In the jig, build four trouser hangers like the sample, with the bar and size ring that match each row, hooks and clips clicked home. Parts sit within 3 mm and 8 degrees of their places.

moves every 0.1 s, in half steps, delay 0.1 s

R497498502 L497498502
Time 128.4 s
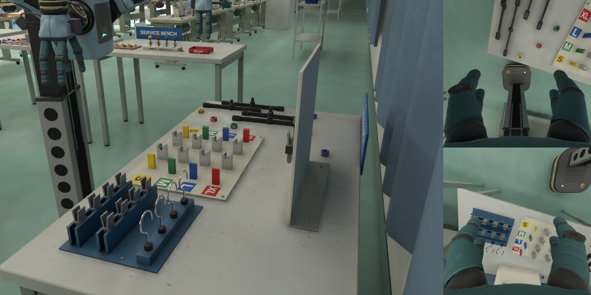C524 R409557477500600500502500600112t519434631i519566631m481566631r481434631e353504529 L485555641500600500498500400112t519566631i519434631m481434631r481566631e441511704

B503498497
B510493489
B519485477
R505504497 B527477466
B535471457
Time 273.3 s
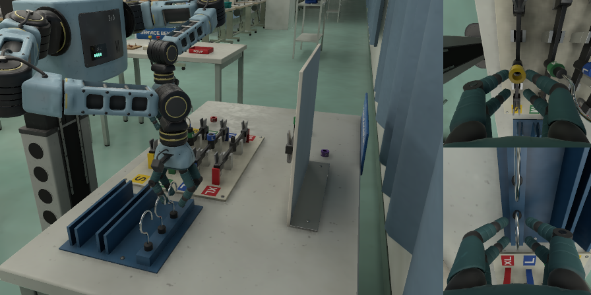C524 R476619439499600500405499531026t519479631i519521631m481521631r481479631e403549420 L459609530499600499595501469022t519519631i519481631m481481631r481519631e492531595

R498520501t500505500r500504500 L498516501i500505499
R500514503499500498500t500505500i500495500m500495500r500504500 Lt500498499
R500508503t500505500i500496500m500496500r500504500
Rt500505500i500495500m500495500r500504500 L498502504
Rt500505500i500495500m500495500r500504500 L498500504
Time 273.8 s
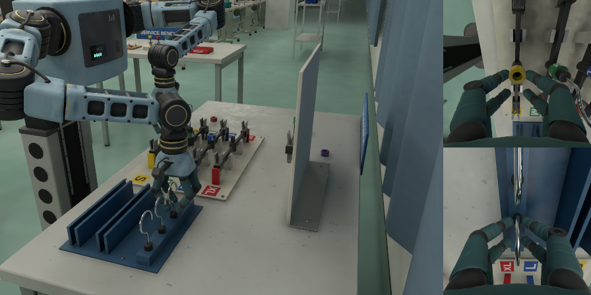C524 R476623439500600500405500531010t519487631i519514631m481514631r481485631e403550420 L459612530499600499595501469022t518519631i519481631m481481631r481519631e492532595

Rt500505500i500495500m500495500r500504500
Rt500505500i500495500m500495500r500504500 Lt501497499
Rt500505500i500495500m500495500r500504500
Rt499500500i500501500m500495500r500504500
Rt500499499i500500499r500504500
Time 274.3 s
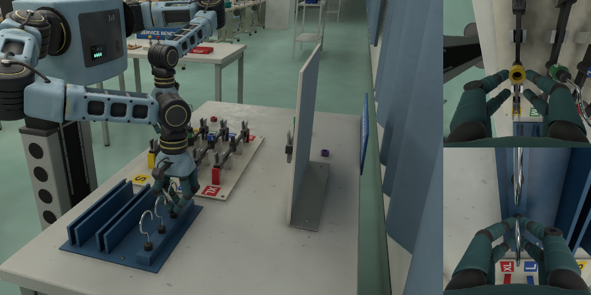C524 R476623439500600500405500531001t519493632i519510632m481507631r481490631e403550420 L459612530499600499595501469021t519519631i519481631m481481631r481519631e492532595

Ri500500499r500504500
R497484502t500503499i500497499r500501499 L498504501t500508499i500494499m500491500r500510500
R497454502t500506498i500492497m500493497r500506497 L498514501t500510499i500492499
R498424504t500509497i500487495m500489494r500510495e498472494 L498518504t499510500i500491499m500492500r500508500
R499404506m500489494e498468494 Lt499504501i500494500
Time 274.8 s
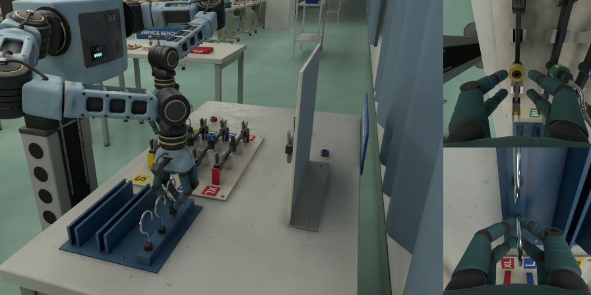C524 R476618439500600499405500531000t519493631i519509631m481505631r481492631e403550420 L459613530499600499595501469034t519526630i519476631m481475631r481526631e492533595

R502404520t500508497i500487494m500488494r500511495e508470497 L500488503
R507418544t500508496i500486494r500512494 L500452503
R515438576 L498416501t500499500
R519454602 L500388503
R523464621t500507497i500489495m500490495r500510496 L500384507
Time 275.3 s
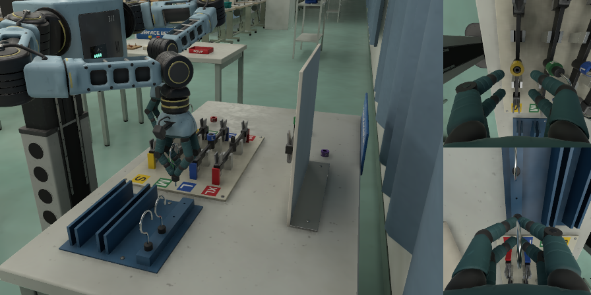C524 R478601449500600499405501531000t519494631i519508631m481504631r481493630e407544420 L459602530499600499595500469040t518528631i519472631m481472631r481528631e492528597

R524472630t500504499i500493497m500494498r500506498 L506396515
R525476632t500503499i500494497m500495498r500504498 L516424533e490462551
R525478632t500504498i500493497r500505497 L529456555
R524480633t500506497i500492496m500493496r500507497 L539486573t500501500i500499500m500499500r500501500
R522480631t500505498i500493497m500494497r500506498 L545508584
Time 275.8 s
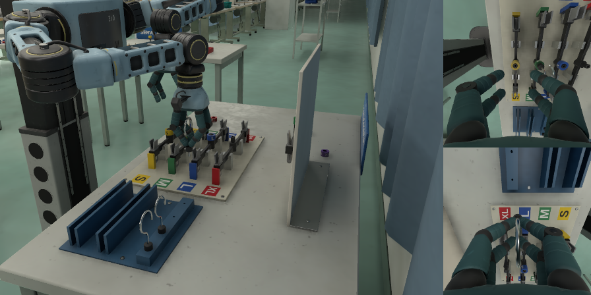C524 R483596474500600499405500531000t519493631i519509631m481505631r481492630e421545427 L463588536499600499595500469040t518528631i519472631m481472631r481528631e490521605

R523480629 L547520587
R522478624i500491497m500493497r500507497 L549526586
R521480623t500506497i500490496m500492496r500508496 L547530587502500499500
R522480620t500507497i500489495m500491495r500510496 L549534586
R521482615t500508496i500488494m500489494r500511495 L548536588
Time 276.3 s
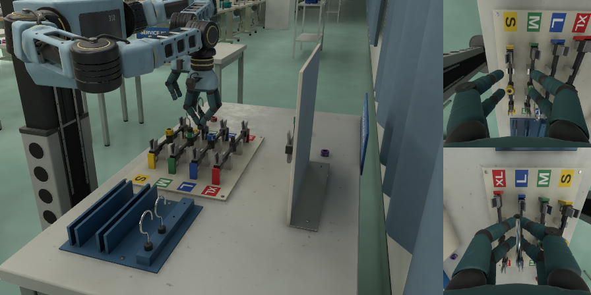C524 R489592501500600499405500531000t519494631i519509631m481504631r481492630e439544441 L474593554499600498595501469041t518529631i519471631m481471631r481529631e485526627

R520482614500500497500i500487493m500488494r500512494 L546538592
R518488608i500487494r500512495 L541538596
R517496596 L539540600
R511510573 L537540604
R506526547 L533542609503500498500
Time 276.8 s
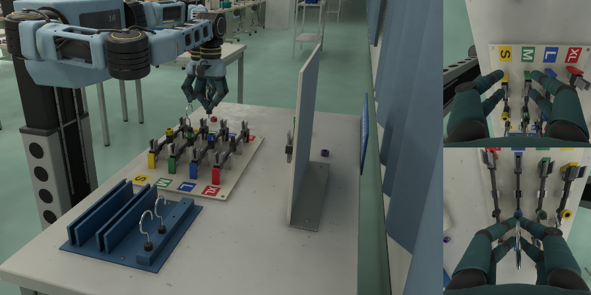C524 R494589524500600499405500531000t519494630i519508631m481504630r481493630e450543460 L484601574499600498595501469042t518529631i519471631m481471631r481529631e471533647

R502532523 L529542612
R500526507t500505498i500491496m500492496r500508496 L524544616
R498516501t500503499i500494498m500495498r500504498 L519546616
L515552614
R496502498 L511556595e435514519
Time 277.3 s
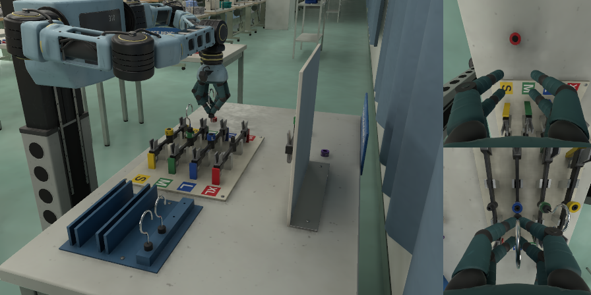C524 R495595528500600499405501531000t519493631i519509631m481505631r481492631e452545466 L490611598499600499595500469042t518529631i519471631m481471631r481529631e451538660

L508558563
L505550531
L500534510
L498518501
hold
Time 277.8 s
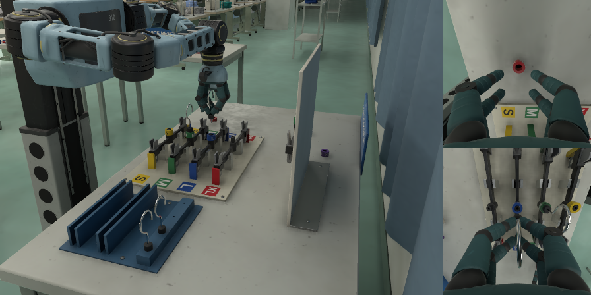C524 R495595528501600499405501531000t519493631i519509631m481505631r481492631e451545466 L492621609499600500595501469042t518529631i519471631m481471631r481529631e444540663

R497498500
hold
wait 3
R496498498 L498498497
R497500495 L497498495
R497500495
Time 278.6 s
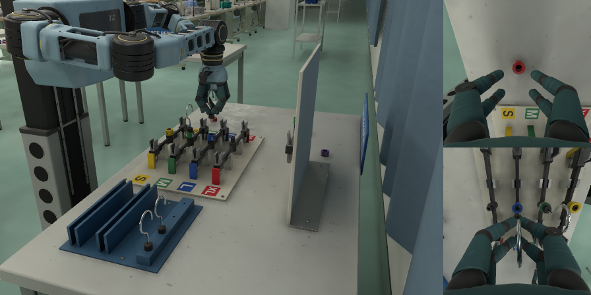C524 R495595528501600499405501531000t519493631i519509631m481505631r481492631e451545466 L492622609500600500595500469042t518529631i519471631m481471631r481529631e444540662

R497500495
hold
hold
hold
R497512495500502503500 L500516497
R499526491499502506500 L503534498
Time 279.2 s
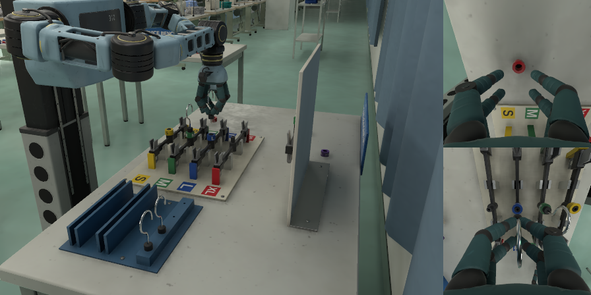C524 R495595528500600499405501531000t519493631i519509631m481505631r481492631e451545465 L492622608500600500595500469042t518529631i519471631m481471631r481529631e444540662

R500538493 L502542499
R499542496 L499538498
R496536498 L499528498500502497500
R496526498 L496522498t500494500i500505500m500506500r500494500
R496518498 L496514498t500498500i500502500m500503500r500497500
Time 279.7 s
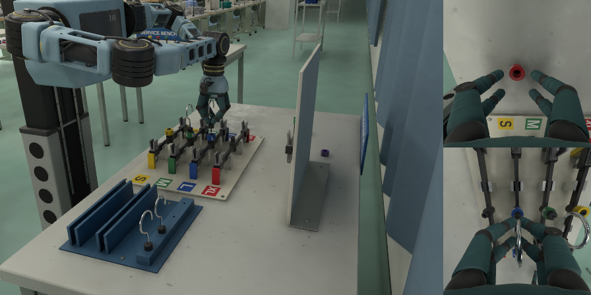C524 R495603527498600499405498532000t519493631i519509631m481505631r481492631e451548466 L493630608500600500595500468041t518529631i519471631m481471631r481529631e449540661

R497516500 L497510500500500500500t500495499i500507499m500508498r500492498
R497512500 Lt500495500i500504500m500505500r500495500
hold
Lt500496501i500503501m500503501r500497501
Lt500497500i500504500r500497500
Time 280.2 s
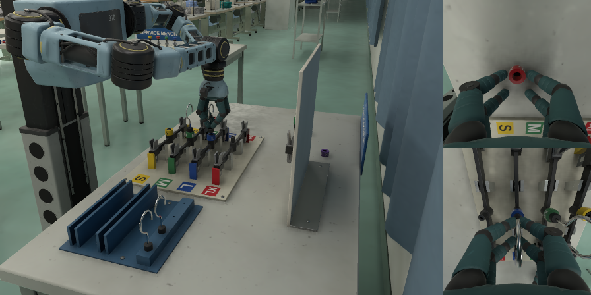C524 R495606527498600499405498532000t519493631i519509631m481505631r481492631e451549466 L493632608500600500595500468028t518521631i519477630m481479631r481521631e450540660

Lt500499500i500501500m500502500r500498500
Lt500495498i500506498m500507498r500493498
R499502498 Lt500498499i500502499m500503499r500497499
R499508498 Lt500495499i500507498m500507498r500494498
R496516498 Lt500493498i500512497m500509497r500491497
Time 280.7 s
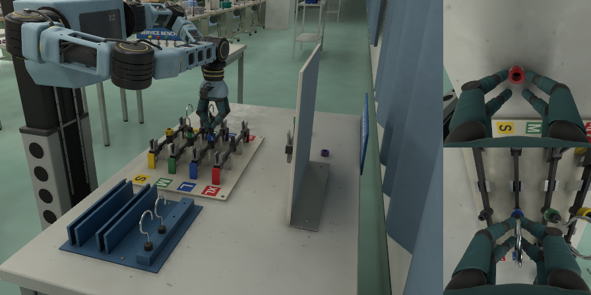C524 R495606527498600499405498532000t519493631i519509631m481505631r481492631e451550466 L493632608500600500595500468022t518518630i519480630m481484630r481516630e450540660

R496522498 Lt500492498i500513496m500509497r500491497
R496524498 Li500511497
R497530500t500504498i500492496m500494497r500506497 Lt500495499i500508498m500500501r500500501
R499532498t500506498i500491496m500492496r500508497 Lt500496499i500506499m500496502r500504502
Rr500507497 Lt500497499i500504499m500494502r500506502
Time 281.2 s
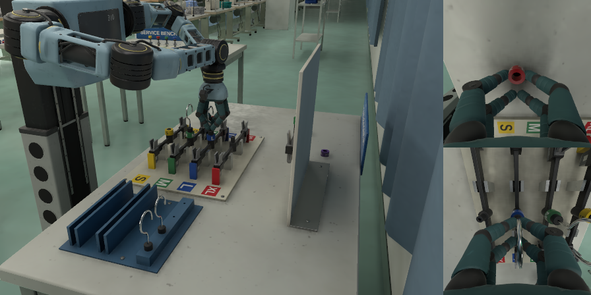C524 R495608527498600498405499532000t519494630i519509631m481505631r481492630e451550466 L492632608500600500595500468021t518518631i519481631m481492628r481508628e450540660

R498518497t500505499m500493497 Lt500498499i500504499
R498496497 Lt500499500i500503499m500495501r500505501
R498484497
R496484498m500492497r500508497 Li500502499m500497501r500503501
R494484499t500507497i500490496m500491495r500509496 Li500502500
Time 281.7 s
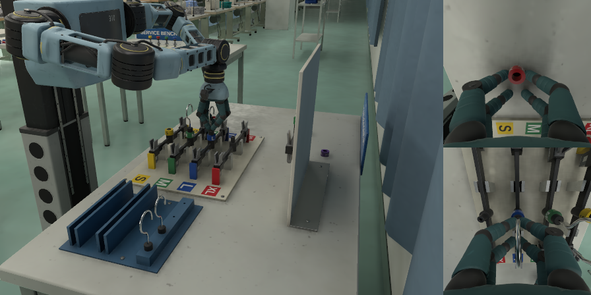C524 R495607527498600498405498532000t519494631i519509631m481504631r481492630e451550466 L493632608500600500595500468022t518518631i519480631m481485630r481515630e450540660

Rt500505498i500493498m500494497r500506498 Lm500498501r500502501
Rt500504498i500494498m500495497r500505498 Lt500499500i500502500
Rm500495498
hold
Rt500504499 Li500502499
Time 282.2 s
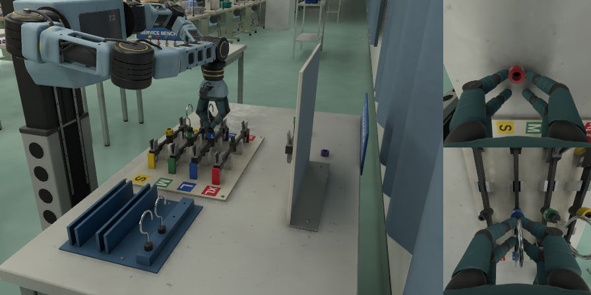C524 R495606527498600499405499532000t519494630i519509631m481505631r481492631e451549466 L493632608500600500595500468023t518519631i519480631m481483631r481517631e450540660

hold
hold
hold
R499508498t500503498i500495498m500496498r500504498 L498470494i500501500
R499516498t500501499i500498499m500499499r500501499 L500440486
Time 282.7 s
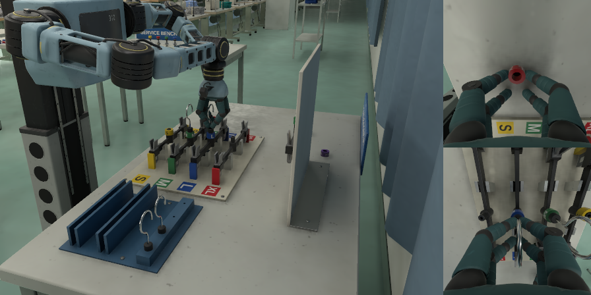C524 R495606527498600499405499532000t519494631i519509631m481505631r481492631e451549466 L493632608500600500595500468023t518519631i519480631m481483631r481517631e450540660

R497514500t500499500i500501500m500501500r500499500 L504420458
Rt500497500i500503500m500503500r500497500 L509416427
Rt500495500i500505500m500505500r500495500 L514420402
R499498498t500488500i500510500m500511500r500491500 L519426388
R499468498t500491500i500506500m500510500r500493500 L518434387
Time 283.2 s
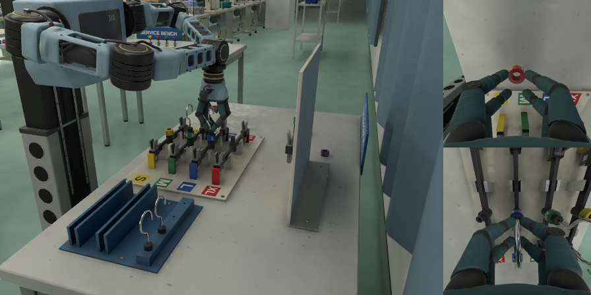C524 R495608527498600499405499532007t519490631i519513631m481509631r481488631e451550466 L495616596501600500595500468023t518519631i519479631m481483631r481517631e454539659

R497432500 L518438387
R496398498m500504500 L514440389
R495380496 L515440391
R494384487 L515440391
R492400471 L517440390
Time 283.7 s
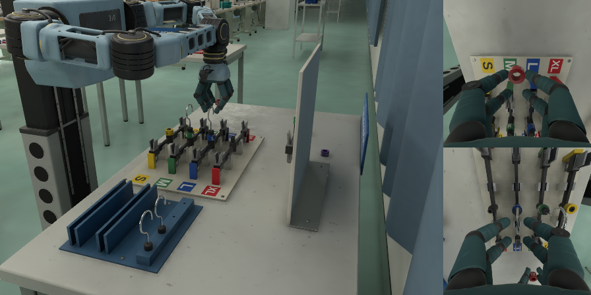C524 R495591527498600499405499532020t519482631i519518631m481518631r481483631e451544465 L499603572500600501595500468023t518519631i519479631m481483631r481517631e473534645

R484430440 L517442390
R479454412500500500500t500497500i500503500m500503500r500496500 L515442391
R473478389 L514442389
R470492382e449478401 L515444391e538468402
R467504378500500500500 L515448391
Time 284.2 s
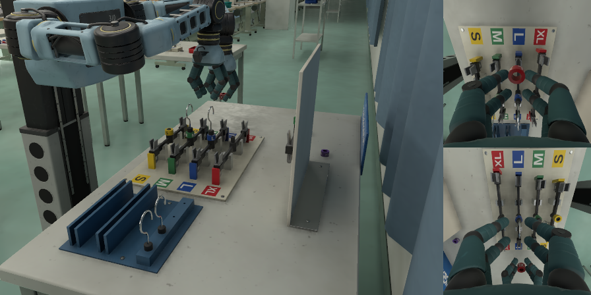C524 R492579511499600499405499532024t519479631i519520631m481520631r481480631e447538454 L502590549500600500595500468023t518519631i519479631m481483631r481517631e486528625

R469508377 L515452394
R468512376 L515458394
R468514373 L516468398
R469514370 L515484404
R468514368 L513502412
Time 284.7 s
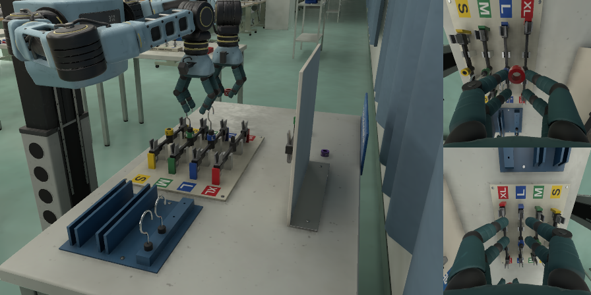C524 R485581485499600500405499532026t519479631i519521631m481521631r481479631e432537434 L506581526500600501595501468023t518519631i519479631m481483631r481517631e491523603

R466514367 L511534429
R466516367 L507564448
R466520367 L504594470
R466524367500500500500 L502608489
R468530368 L501602502
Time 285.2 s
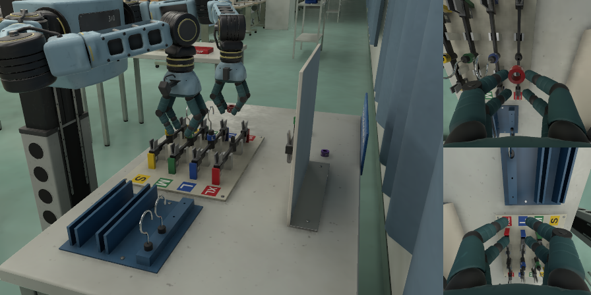C524 R478585456499600500405499532026t519479631i519521631m481521631r481479631e413539422 L508592513500600501595501468023t518519631i519479631m481483631r481517631e491528587

R468540373 L501584504
R470554379 L499554506
R473570389 L498532504
R480588416
R485600444
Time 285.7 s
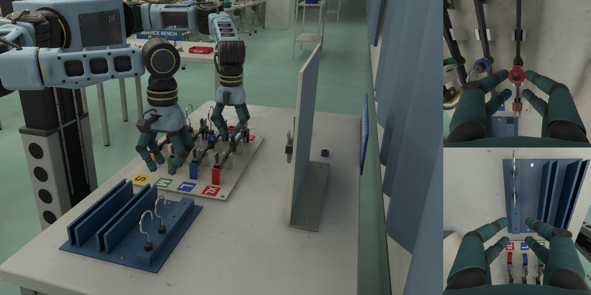C524 R472596429499600501405499532026t519479631i519521631m481521631r481479631e397541417 L508606512500600500595500468023t518519631i519479631m481483631r481517631e492535586

R491594474e496514501
R496578491
R498550501498500497500
R498530504
hold
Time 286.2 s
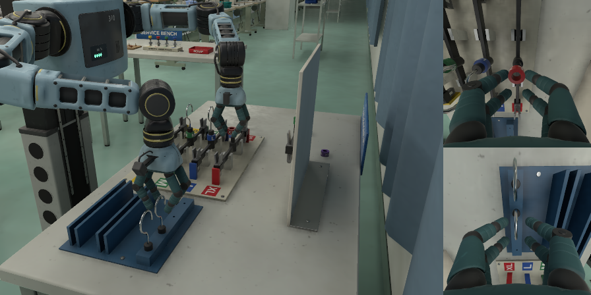C524 R470613424499600500405499532026t519479631i519521631m481521631r481479631e395544417 L508607512500600500595500468023t518519631i519479631m481483631r481517631e492535586

hold
R500500503500500500500
hold
hold
hold
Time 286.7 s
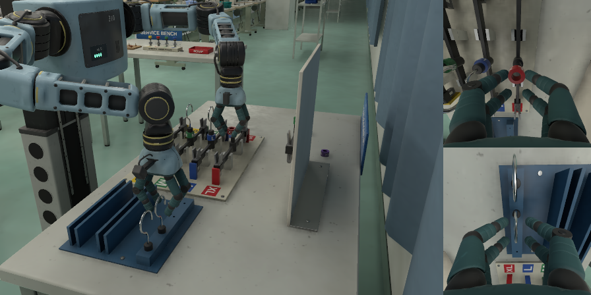C524 R470614424500600500405500532026t519479631i519521631m481521631r481479631e395544417 L508607512500600500595500468023t518519631i519479631m481483631r481517631e492535586

hold
hold
R499496506 L499500506
L500500507
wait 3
R501516504500502500500 L501504504497498502500
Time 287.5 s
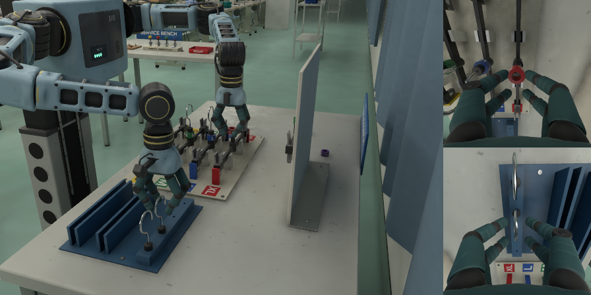C524 R470614425500600500405500532026t519479631i519521631m481521631r481479631e395544417 L508607513500600500595500468023t518519631i519479631m481483631r481517631e492535587

R502532506 L505508507495498503500
R502538506500502500500 L506510508
R501534504t500505500i500494500m500495500r500504500 L502510506
R498526501 L501512504
R498520501t500505500i500494500m500495500r500504500 L497514502
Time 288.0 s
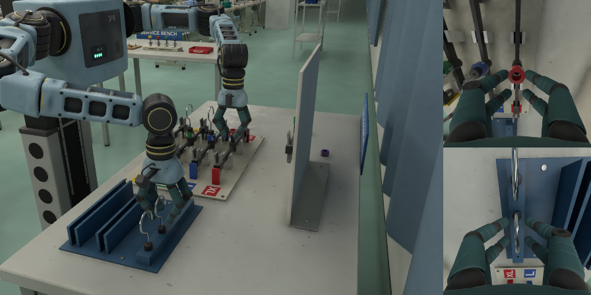C524 R471620425500600500406500533021t519481631i519518631m481519631r481480631e397546418 L509609514498600498595501469023t518519631i519479631m481483631r481517631e492537588

R498514501t500505500i500494499m500495500r500504500 L498516501
R500508503t500505500i500494499m500495500r500504500 L500516503
Rt500505500i500495500m500495500r500504500 L500510503
Rt500505500i500496500m500495500r500504500
Rt500505500i500496500m500495500r500504500
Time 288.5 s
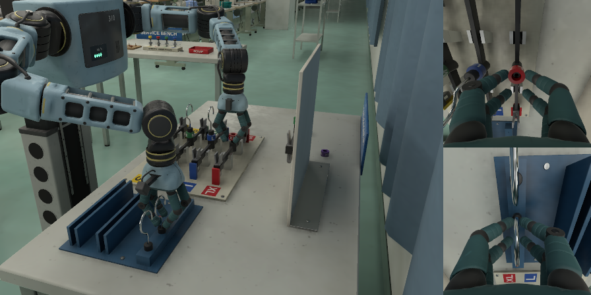C524 R471623425500600500406500533005t519489631i519510631m481512631r481486631e397547418 L509612514498600498595501469023t518519631i519479631m481483631r481517631e492538587

Rt500505500i500495500m500495500r500504500
Rt500499500i500500501m500495500r500504500
Ri500500499m500496500r500504500
Rt500499499i500500499r500504500
Rr500504500
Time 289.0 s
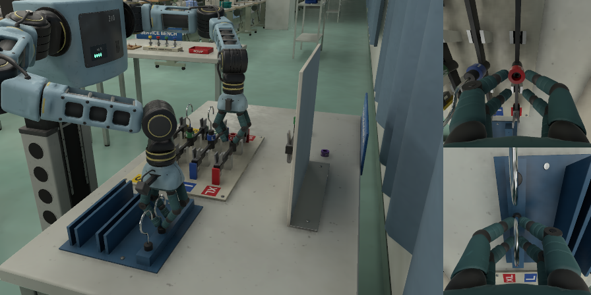C524 R471623425500600500406500533003t519490631i519509631m481506631r481491631e397547418 L509612514499600498595501469023t518519631i519479631m481483631r481517631e492538587

R500482503i500499500r500503500 L498504504i500501500
R500452503t500504499i500494498m500494497r500505498 L498514504t500499500i500499500
R498420504t500507497i500489495m500489494r500509495 L498518504t500502500i500498500m500498500r500502500
R498400504t500508497i500487494m500486493r500512494 Lt500505500i500496500m500495500r500505500
R496404522 L497488502t500510500i500491500m500490500r500510500
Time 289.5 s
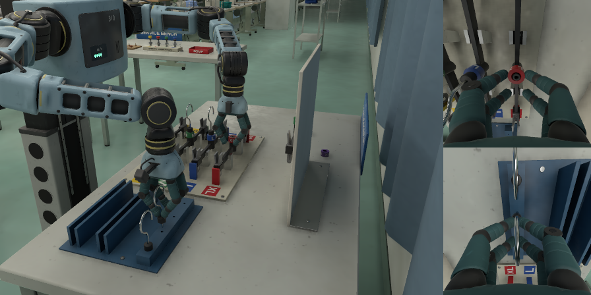C524 R471614425500600500406500533000t519492630i519508631m481505631r481493631e396545418 L509614514499600498595501469025t518519631i519478631m481482631r481518631e492539587

R493420552 L497452502i500494500m500491500
R492440585t500507497 L500414503
R489458611 L500384503r500503500
R487470630 L499374506498500501500
R487478637 L498378511m500499500
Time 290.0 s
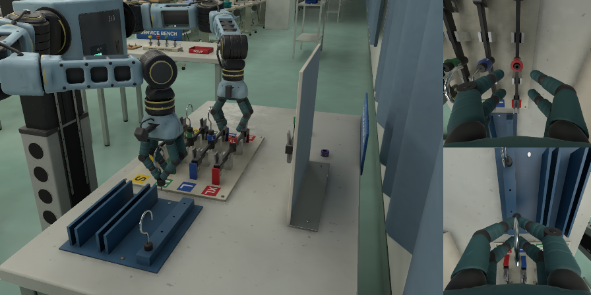C524 R470600439500600499406500533000t519492630i519507630m481504631r481493631e396542417 L509600514499600498595500469041t518529631i519472631m481473631r481527631e492534589

R487480640e553500512 L498398531500500500500e497452527
R487482640500500500500e563500516 L499422560e497460551
R485482641e572500522 L498446587t500511499i500489499m500488500r500512500e496472577
R485484641 L498464607t500523499i500477499m500476500r500524500e491482595
R485482641 L496478616503500500500t500533500i500467500m500466500r500534500
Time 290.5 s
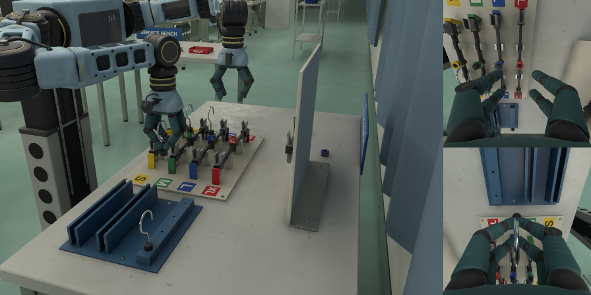C524 R468596468500600499406501533000t519492630i519507630m481504631r481493631e407542420 L509581524499600497595500469052t518535631i519467631m481467631r481533631e492524598

R485484638 L496486618t500526500i500471500m500471500r500529500
R485484634 L496494618t500516499
R487484630502498499500 L497496620m500492499
R486484625 L497498620
R487484620 L497498620503500500500
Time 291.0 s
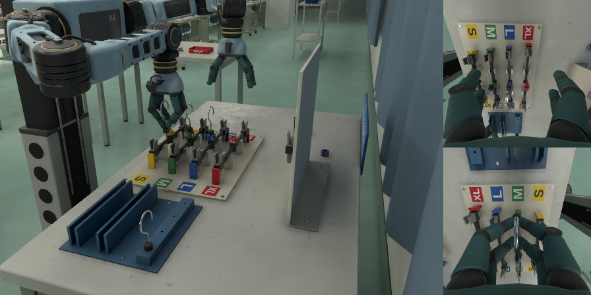C524 R466592497500600499405501533000t519492630i519507630m481504631r481493631e426543430 L509579549500600498595500469112t518566631i519434631m481434631r481565631e487524621

R486484615 L497500620
R487486613 L495500621
R486486611 L496504618
R487486610 L496510611503500500500
R487490605 L495522590504500499500
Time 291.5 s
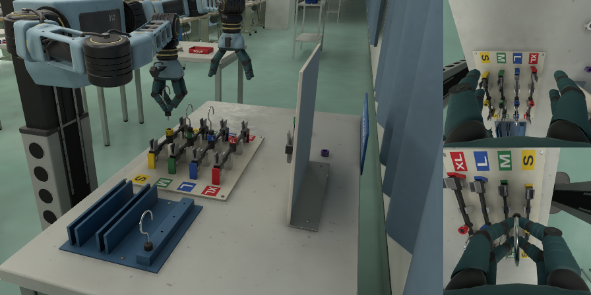C524 R464589522501600498405501532000t519492630i519507630m481504631r481493631e443543447 L509579574500600498595500469112t518566631i519434631m481434631r481566631e476527641

R488498597500498500500 L496536560
R490512576 L496538530
R493528549 L498530511
R494534526 L498516501
R494528509
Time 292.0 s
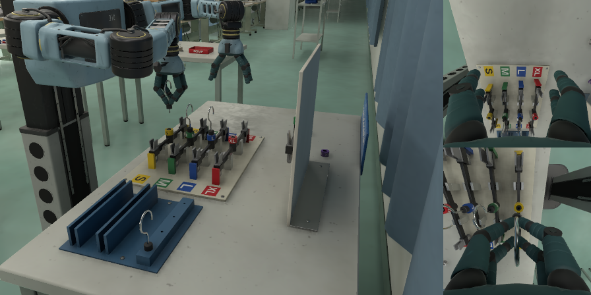C524 R462592539500600498405501531000t519492630i519507630m481504631r481493631e451544465 L510586585500600500595500469112t518566631i519434631m481434631r481566631e468532649

R496518501
R497508500 L497500500
hold
hold
hold
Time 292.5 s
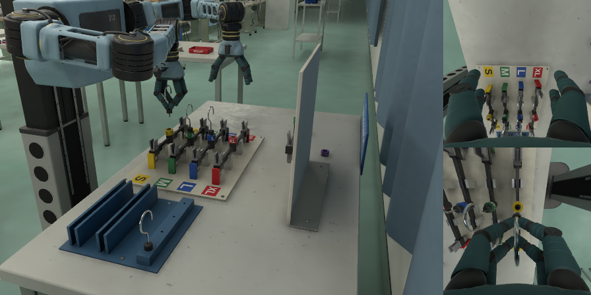C524 R462595540500600498405501531000t519492630i519507630m481504631r481493631e451545465 L510586585500600500595500469112t518566631i519434631m481434631r481566631e468532649

hold
hold
L496498498
R497500495 L497498495
L495498493
R497500495 L497498495
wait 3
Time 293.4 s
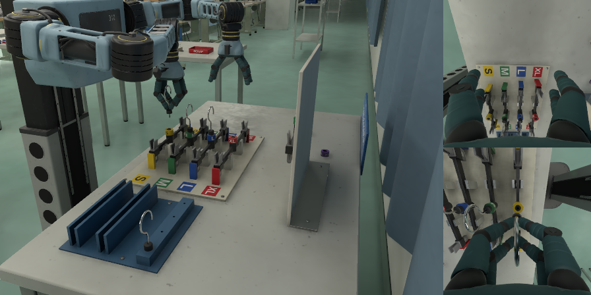C524 R462595539500600498405501531000t519492630i519507630m481504631r481493631e451545465 L509586584500600500595500469112t518566631i519434631m481434631r481566631e469532649

R495514496500502500500
R493528493498502501500
R494538492
R495542493
R496536498
R496526498
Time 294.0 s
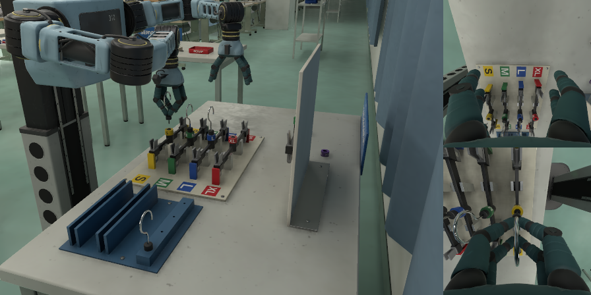C524 R462600538500600498405501532000t519492630i519507630m481504631r481493631e451547464 L509586584500600500595500469112t518566631i519434631m481434631r481566631e469532649

R497520500
R497516500
R497512500
hold
hold
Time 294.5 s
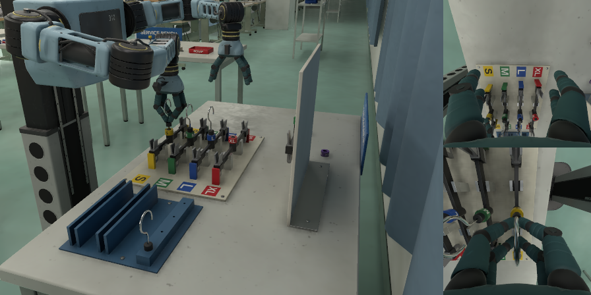C524 R461605539500600498405500532000t519492630i519507630m481504631r481493631e450549464 L509586584500600500595500469112t518566631i519434631m481434631r481566631e469532649

hold
R499506498
R499512498
R497520500
R496522498
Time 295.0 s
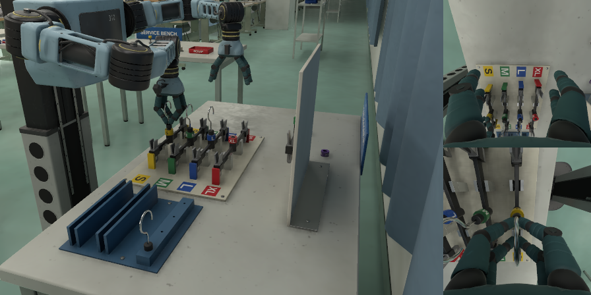C524 R462607538500600498405501532000t519492630i519507630m481504631r481493631e450550464 L509586584500600500595500469112t518566631i519434631m481434631r481566631e469532649

R496524498
R498530497
R499528498
R499524498
R498506497
